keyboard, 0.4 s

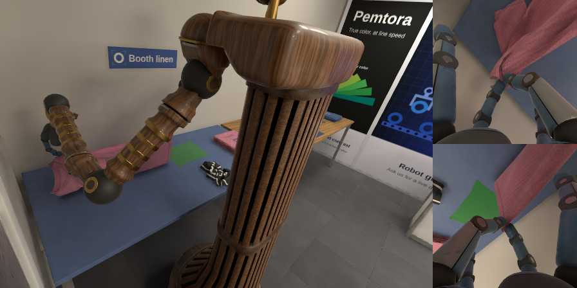R -188 567 1269, -23 94 25, -64 -35 69, 0, tips 0 -9 179, 116 0 177, 1 10 179, -116 0 177. L -630 607 877, -24 94 25, 73 0 68, 0, tips 0 8 178, 123 0 175, 0 -11 179, -116 0 177. Base. Camera 1703, 7 47 88, 99 -14 0

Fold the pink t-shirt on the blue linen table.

R> d29 f41 s31 k2 l2 x1 L> d27 f41 s28 k2 l2 x1
